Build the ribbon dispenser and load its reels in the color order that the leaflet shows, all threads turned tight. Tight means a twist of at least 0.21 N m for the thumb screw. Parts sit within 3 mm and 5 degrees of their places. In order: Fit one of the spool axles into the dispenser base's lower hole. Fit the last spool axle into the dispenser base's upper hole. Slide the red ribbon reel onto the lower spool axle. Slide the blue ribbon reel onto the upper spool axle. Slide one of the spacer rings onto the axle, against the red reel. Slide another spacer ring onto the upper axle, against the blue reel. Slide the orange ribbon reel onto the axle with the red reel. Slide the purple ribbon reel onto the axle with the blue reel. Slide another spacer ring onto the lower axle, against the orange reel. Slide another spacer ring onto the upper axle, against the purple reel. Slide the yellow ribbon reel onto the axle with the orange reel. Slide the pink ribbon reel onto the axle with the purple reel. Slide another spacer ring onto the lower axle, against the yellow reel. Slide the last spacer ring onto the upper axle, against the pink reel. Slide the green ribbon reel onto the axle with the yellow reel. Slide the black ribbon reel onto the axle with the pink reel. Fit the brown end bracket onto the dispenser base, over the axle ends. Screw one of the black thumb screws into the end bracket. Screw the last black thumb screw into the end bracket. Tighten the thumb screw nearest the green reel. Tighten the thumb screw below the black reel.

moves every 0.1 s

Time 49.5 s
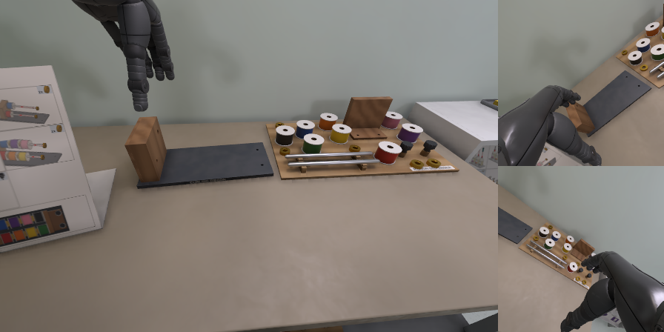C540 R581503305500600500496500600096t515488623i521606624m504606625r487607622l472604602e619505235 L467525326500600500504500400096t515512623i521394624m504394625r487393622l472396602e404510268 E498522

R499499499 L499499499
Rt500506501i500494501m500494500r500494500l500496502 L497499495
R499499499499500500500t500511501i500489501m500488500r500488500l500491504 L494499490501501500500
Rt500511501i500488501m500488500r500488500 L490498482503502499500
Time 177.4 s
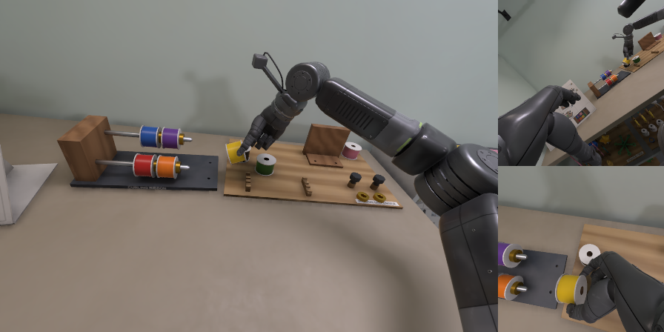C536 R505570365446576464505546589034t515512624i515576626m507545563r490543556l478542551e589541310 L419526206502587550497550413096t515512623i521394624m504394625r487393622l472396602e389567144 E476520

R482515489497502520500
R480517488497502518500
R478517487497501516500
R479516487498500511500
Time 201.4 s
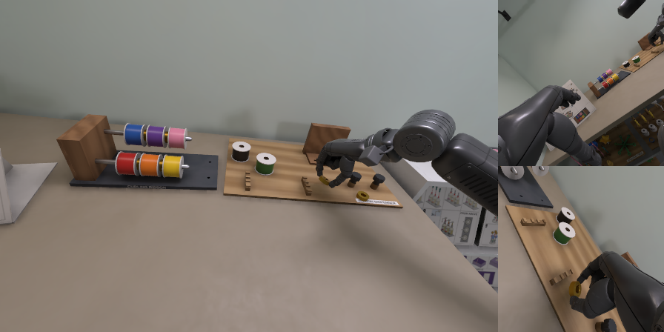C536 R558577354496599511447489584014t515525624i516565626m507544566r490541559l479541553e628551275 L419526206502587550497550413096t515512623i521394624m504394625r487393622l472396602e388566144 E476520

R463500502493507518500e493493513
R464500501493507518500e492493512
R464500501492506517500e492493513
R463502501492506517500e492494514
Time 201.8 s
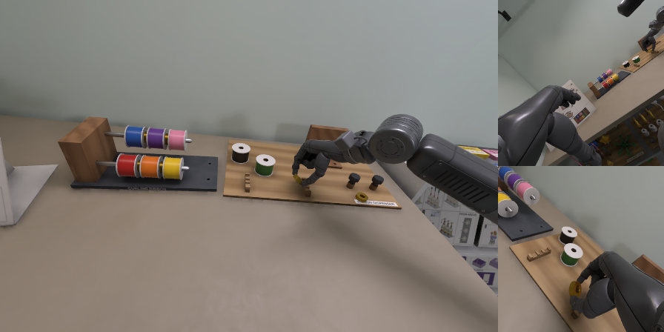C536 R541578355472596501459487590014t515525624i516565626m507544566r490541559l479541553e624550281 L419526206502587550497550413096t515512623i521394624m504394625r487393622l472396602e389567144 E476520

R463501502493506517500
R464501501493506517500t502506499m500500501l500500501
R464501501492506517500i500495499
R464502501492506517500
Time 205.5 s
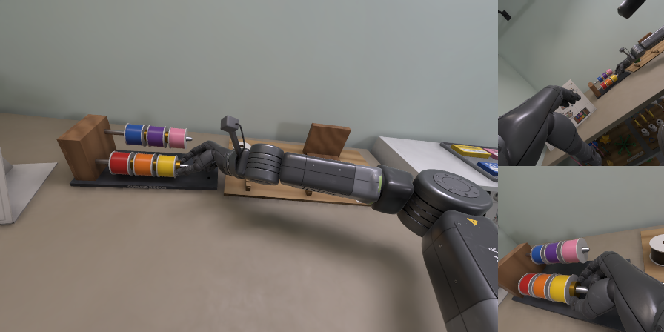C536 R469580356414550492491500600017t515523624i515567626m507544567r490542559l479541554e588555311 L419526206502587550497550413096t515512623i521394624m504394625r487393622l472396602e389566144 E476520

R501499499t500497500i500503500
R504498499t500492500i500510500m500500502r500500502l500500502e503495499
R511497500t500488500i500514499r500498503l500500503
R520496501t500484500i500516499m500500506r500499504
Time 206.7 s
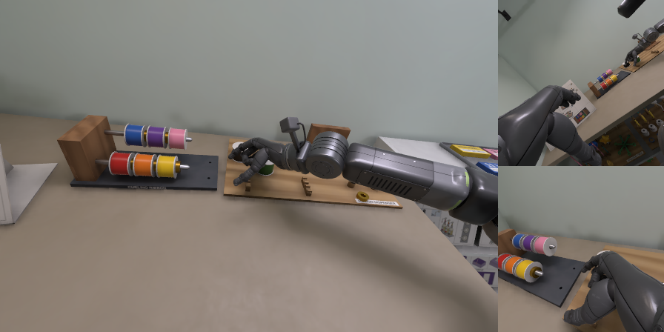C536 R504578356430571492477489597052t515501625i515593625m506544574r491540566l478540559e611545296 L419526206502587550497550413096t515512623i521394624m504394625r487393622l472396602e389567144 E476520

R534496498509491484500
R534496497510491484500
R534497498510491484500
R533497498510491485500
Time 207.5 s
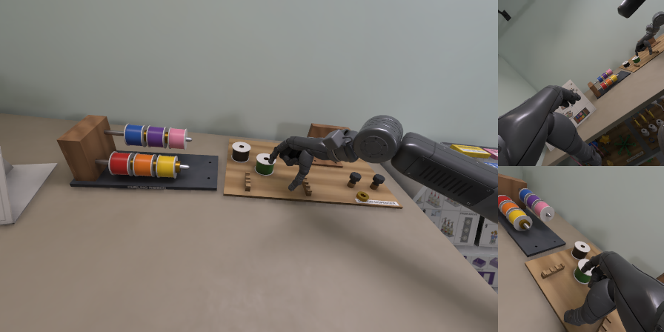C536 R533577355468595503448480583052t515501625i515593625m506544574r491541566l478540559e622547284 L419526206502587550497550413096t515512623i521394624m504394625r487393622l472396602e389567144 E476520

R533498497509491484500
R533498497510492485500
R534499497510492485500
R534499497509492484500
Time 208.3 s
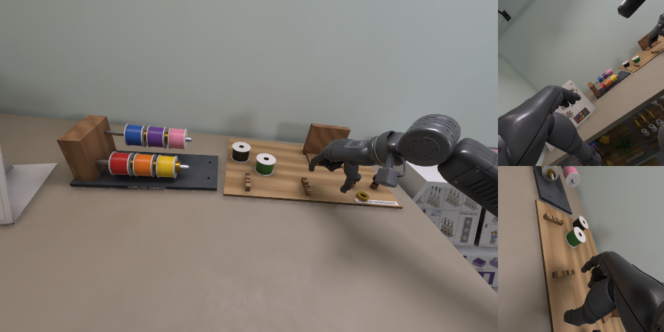C536 R562577353508596528423489563052t515501625i515593625m506544574r491541566l478540559e630553272 L419526206502587550497550413096t515512623i521394624m504394625r487393622l472396602e388567144 E476520

R538500496509492485500
R541500496509493486500e509515478
R543499497507494488500e507518478
R539499498504496492500e505516482 Le501500500
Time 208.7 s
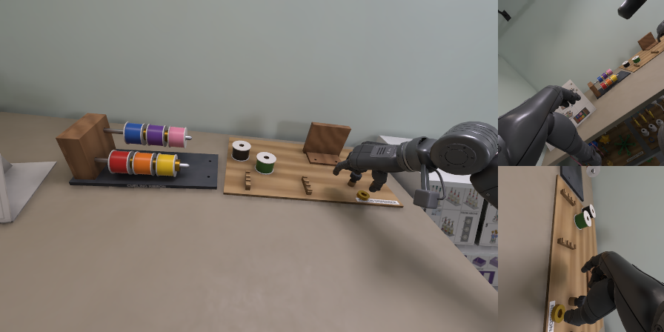C536 R580575352523589540415497553052t515501625i515593625m506544574r491541566l478540559e633558263 L419525205502587550497550413096t515512623i521394624m504394625r487393622l472396602e388565144 E476520

R531499499502498496500
R521499499
R509501499500500499500
hold
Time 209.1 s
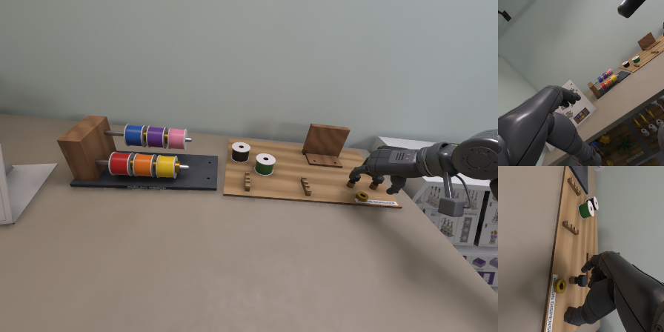C536 R589577352525587543414499552052t515501625i515593625m506544574r491541566l478540559e634562260 L419526206502587550497550413096t515512623i521394624m504394625r487393622l472396602e388567144 E476520

hold
R499507500t500504500i500495500
R500515500t500510500i500489500
R500520500t500511500i500488500
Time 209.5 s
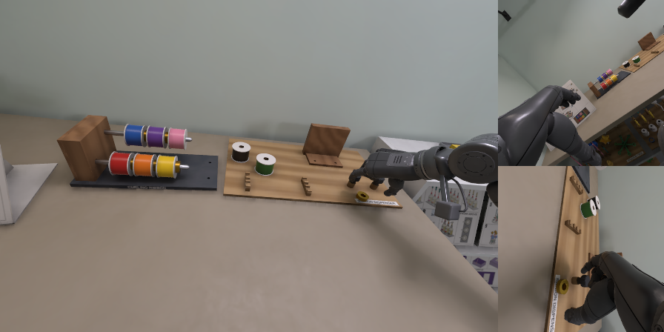C536 R589580352526587543414500552045t515505625i515587625m506544574r491541566l478540559e634562258 L419526206502587550497550413096t515512623i521394624m504394625r487393622l472396602e388567144 E476520

R500519500500500499500t500510500i500488500
R499515500t500509500i500488500
R499511500t500509500i500488500
R500505500t500509500i500489500
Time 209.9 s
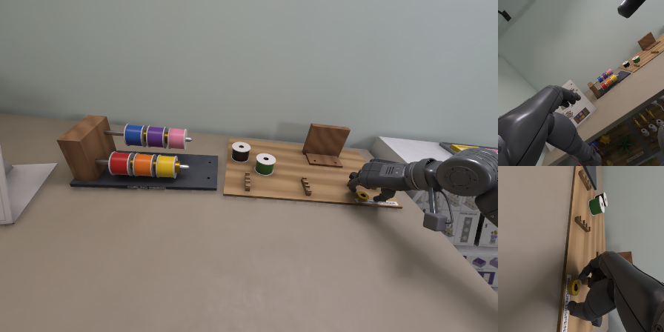C536 R589586352526587543415501552025t515517625i515572626m506544574r491541566l478540559e635563257 L419526206502587550497550413096t515512623i521394624m504394625r487393622l472396602e388567144 E476520

R500502500t500510500i500494500
Rt500501499
Rt501505499i501492498m500500499r500500499
Rt501508498i502488497m500500497r500500497l501500498
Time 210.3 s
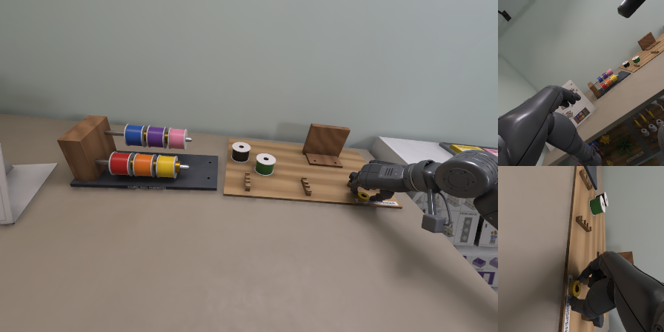C536 R589587352526586543415500552016t515524624i515566626m506543574r491541565l478540559e635563257 L419526206502587550497550413096t515512623i521394624m504394625r487393622l472396602e388567144 E476520

R500499500t501511498i502486497
R500493500m500500497r499500497l501500497
R499486500t501509498i501491498m500500497r499500497
R493480502t500506499i500495499m500500497l500500498
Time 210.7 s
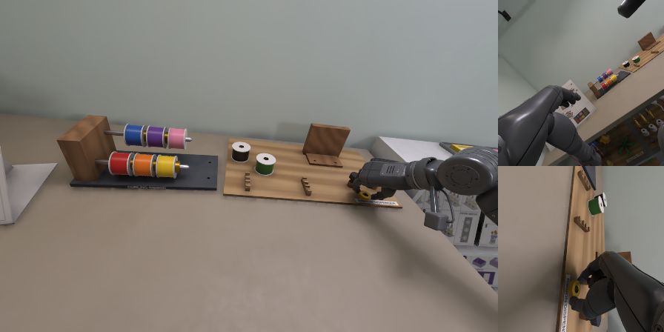C536 R589584352526587543415500552014t515524624i516563626m506544570r490540561l479540556e635562257 L419526206502587550497550413096t515512623i521394624m504394625r487393622l472396602e388567144 E476520

R484479503500500501500t500505499i500496499m500500497r500500497l500500498
R473481505499501503500m500500497r500501498l500501498
R466486507497503506500
R460489509495504511500
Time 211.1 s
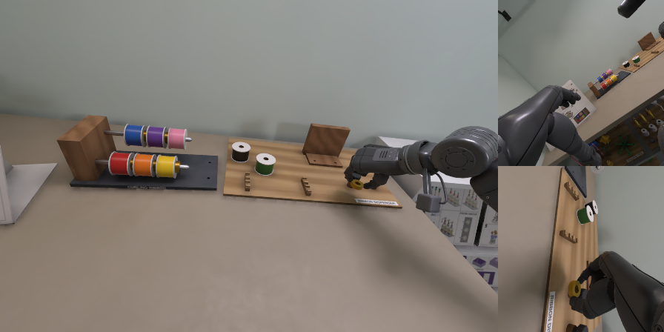C536 R579577354523588541415498553015t515524624i515564626m506544566r490541559l478540554e633558265 L419526206502587550497550413096t515512623i521394624m504394625r487393622l472396602e388567144 E476520

R459492509494505514500
R461494509493506516500
R465495508492506517500
R466496507492506517500
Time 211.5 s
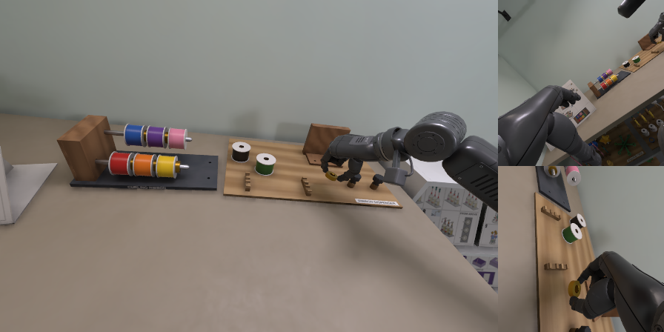C536 R562575357506595530422486561015t515524624i515564626m506544566r490541559l478541554e629552274 L419526206502587550497550413096t515512623i521394624m504394625r487393622l472396602e388566144 E476520

R467496508493506517500
R467496508493506517500
R467497507493506517500
R467497507493506517500e491492514
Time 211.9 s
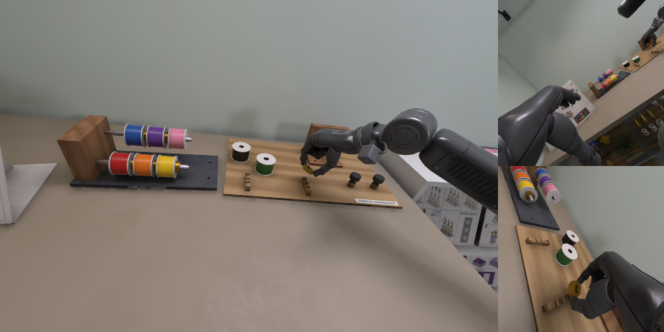C536 R548574360485597520432475569015t515524624i515564626m506544566r490541559l478541554e625549280 L419526206502587550497550413096t515512623i521394624m504394625r487393622l472396602e388566144 E476520

R467498507493507517500e491492514
R467497507493507517500e490493514
R467498507492506517500t500506499i501494498r500501500e490494514
R467497507493506517500t500505499i501495498
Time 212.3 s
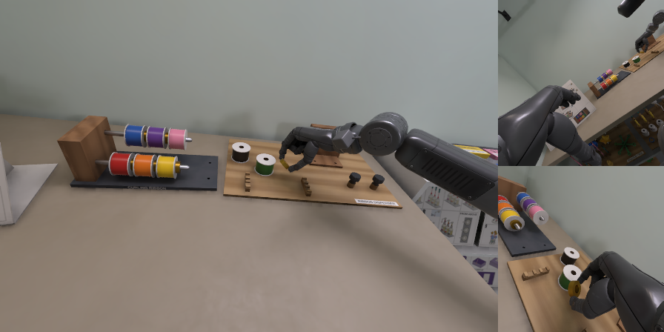C536 R533573363463592512446469578015t515524624i515564626m506544566r490541559l478541554e621546286 L419526206502587550497550413096t515512623i521394624m504394625r487393622l472396602e388567144 E476520

R467498507493506517500m500500501
R467499506493506517500
R467499507492506517500
R467499506493506517500
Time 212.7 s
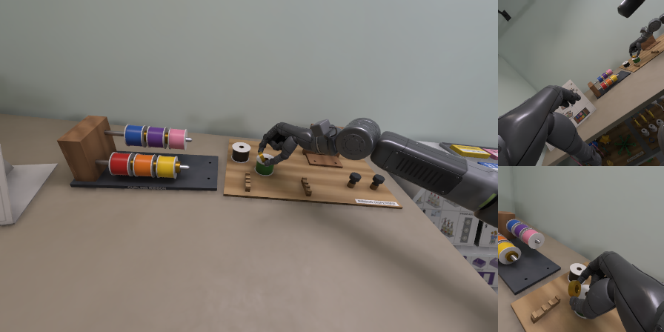C536 R518572366443582506461466586015t515524624i515564625m506544567r490542559l478541554e615545292 L419526206502587550497550413096t515512623i521394624m504394625r487393622l472396602e388567144 E476520

R466499507493507517500e483496516
R467499506493507517500e483495515
R466498507493507517500t501505499e482501516
R464499507492506517500
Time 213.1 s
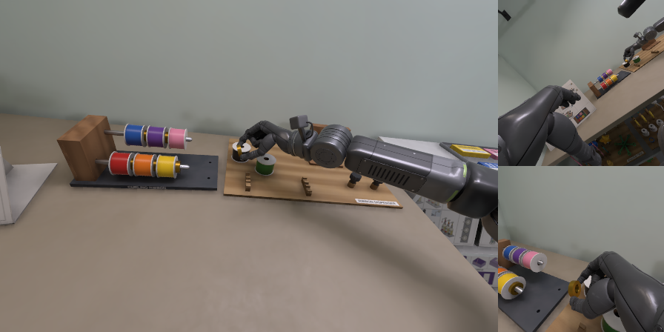C536 R503572369425566505478468592015t515524624i515564625m506544567r490542559l478541554e608544298 L419526206502587550497550413096t515512623i521394624m504394625r487393622l472396602e388566144 E476520

R461498507492506517500t501506499
R460498507494505514500
R461498507496504510500t501507499i501493499m500501499
R467497507498503506500t501508498i501492498m500501498r500501499l500500499
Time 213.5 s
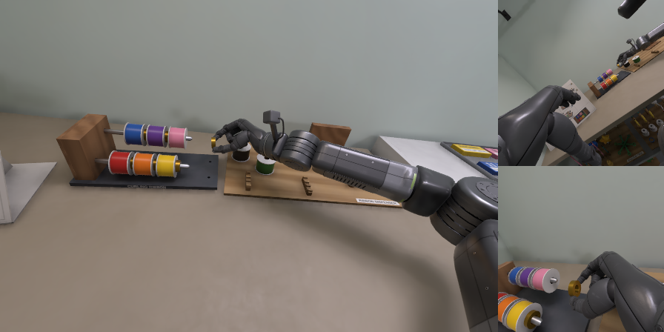C536 R486571372414551504489473596014t515524624i515564625m506544567r490542559l478541554e598553306 L419525206502587550497550413096t515512623i521394624m504394625r487393622l472396602e388566144 E476520

R476497505499502503500t501509498i501491498m500501498r500501498l500501498
R487498502t501507499i501492498m500500498
Rt500504499i500495499m500500499
R501499499m500500501r500500501l501499501
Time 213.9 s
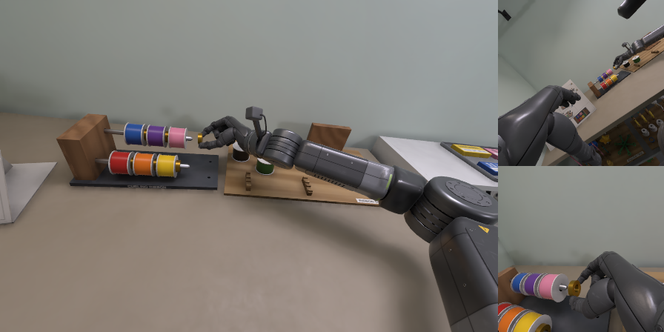C536 R480570374413549505491474596015t515524624i515564625m506544564r490543557l478542552e592556309 L419525205502587550497550413096t515512623i521394624m504394625r487393622l472396602e388566144 E476520

R501498499500500501500r500499502
Ri501495499m500500502
hold
hold
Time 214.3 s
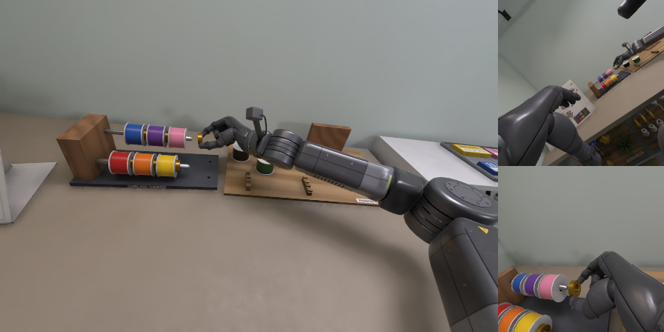C536 R480570373413549505491474596015t515524624i515564626m506544566r490542559l479540553e592557309 L419525206502587550497550413096t515512623i521394624m504394625r487393622l472396602e388566144 E476520

hold
R502498499
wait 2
R501499499
hold
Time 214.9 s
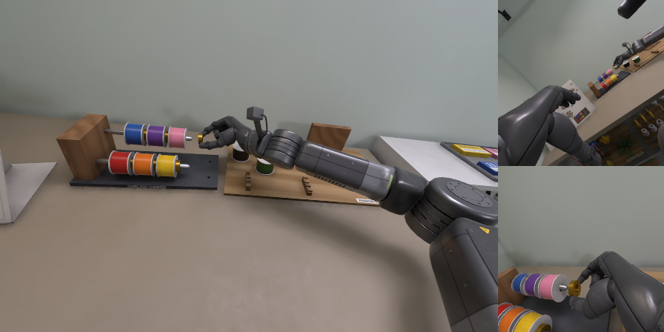C536 R480570373413549505491474596015t515524624i515564626m506544566r490542559l479540553e593556309 L419525206502587550497550413096t515512623i521394624m504394625r487393622l472396602e388566144 E476520

hold
R496500500
R490501500
R487501499
R488500498
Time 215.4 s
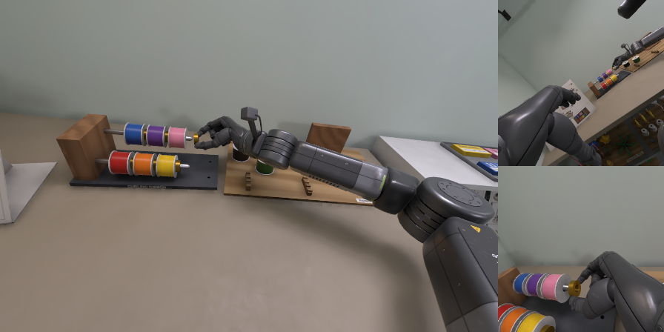C536 R476571373413548505491474596015t515524624i515564626m506544566r490542559l479540553e590558310 L419525206502587550497550413096t515512623i521394624m504394625r487393622l472396602e388566144 E476520

R488499498
R486498498e488499505
R485498498
R485498498
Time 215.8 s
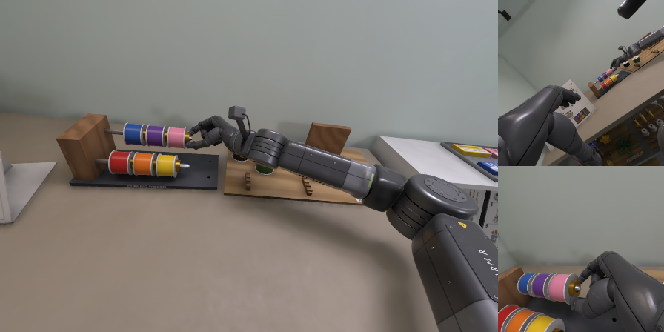C536 R471571373413549505491474596015t515524624i515564626m506544566r490542559l479540553e585558312 L419525205502587550497550413096t515512623i521394624m504394625r487393622l472396602e388566144 E476520

R491498498
hold
hold
hold
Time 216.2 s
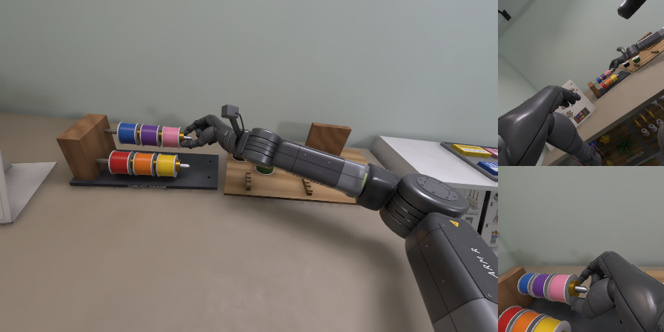C536 R468570372413549505491474596015t515524624i515564626m506544566r490542559l479540553e583558313 L419525205502587550497550413096t515512623i521394624m504394625r487393622l472396602e388566144 E476520

Rt500503500i500496499l500500501
R501499500500499500500t500501500i500499500
Rt500499500i500501500l500500499
R501499500500501500500t500499500i500502500l500500499
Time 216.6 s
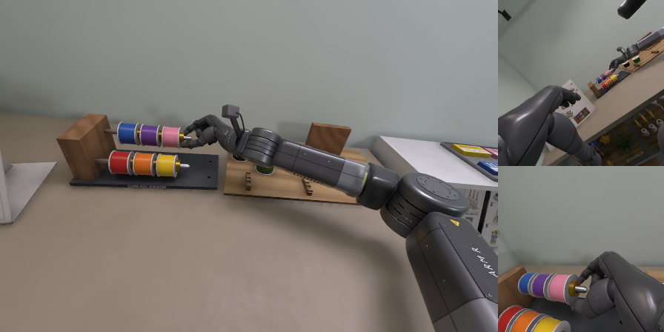C536 R468570373413549504491474596016t515523624i515565626m506544566r490542559l479540553e583558313 L419525205502587550497550413096t515512623i521394624m504394625r487393622l472396602e388566144 E476520

R501499499t500498500i500502500
R502499499t500498500i500502500
R508497500t500494500i500507500m500500501r500500501l500500501
R516496501t500489500i500513500m500499503r500498503l501499504
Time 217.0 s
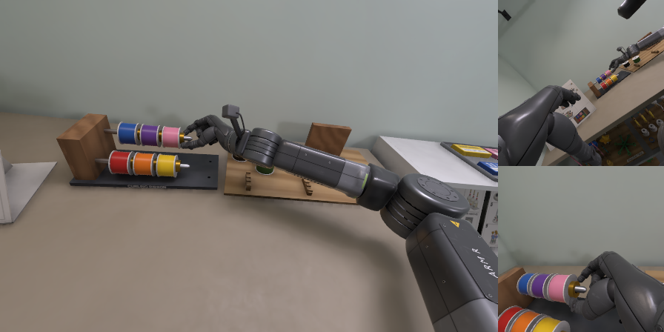C536 R469570373413549505492474596021t515520624i515569626m506545567r490542559l478540553e584558313 L419525205502587550497550413096t515512623i521394624m504394625r487393622l472396602e389566144 E476520

R526495501500500498500t500485500i500517500m500499505r500499505
R532494501500500495500t500483500i500518499m500500505r500499505l500500503
R531495501501500490500t500482500i500517499m500500504r500500503l500500503
R526496500501500485500i500513500m500500503r500500502l500500502e511466493
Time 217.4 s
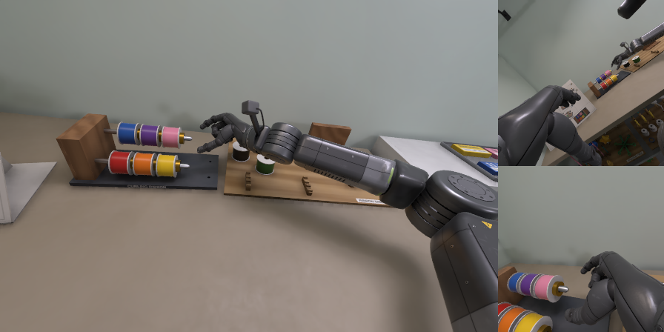C536 R480569373417555506490474596052t515500624i515591625m506544572r490540565l479540558e592552309 L419525205502587550497550413096t515512623i521394624m504394625r487393622l472396602e388566144 E476520

R520497500501501481500t501495500i500507500
R517496500501501480500l500500501
R516499499500501480500t500501500
R515499499500501481500
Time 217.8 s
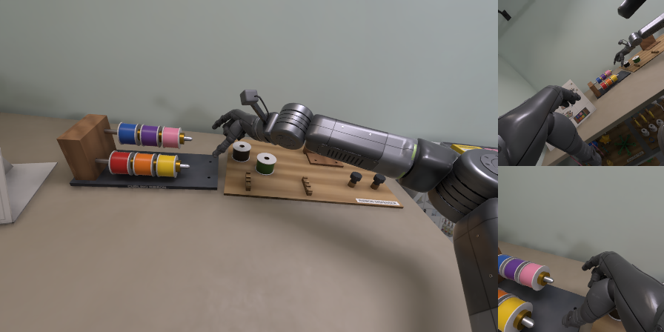C536 R489569374434575508485477596061t515495624i515598625m506544574r490540566l479539559e593541308 L419526206502587550497550413096t515512623i521394624m504394625r487393622l472396602e388566144 E476520

R515499499501501481500
R515498499501501481500
R515498499501501480500e492481499
R515499499501501480500
